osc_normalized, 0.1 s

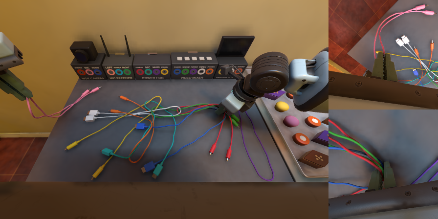R 471 -207 22, 16 16 -97, 70 -71 0, 6. L 407 342 187, -2 -1 -100, 57 -82 0, 3. Base. Head 0 55. Camera 194 0 428, 57 0 -82, 0 -100 0

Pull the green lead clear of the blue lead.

[0.000, 0.000, 0.000, 0.000, 0.000, 0.000, 1.00, -0.079, -0.011, -0.066, -0.039, 0.054, -0.037, 1.00, 0.000, 0.000, 0.000, 0.000, 0.000]
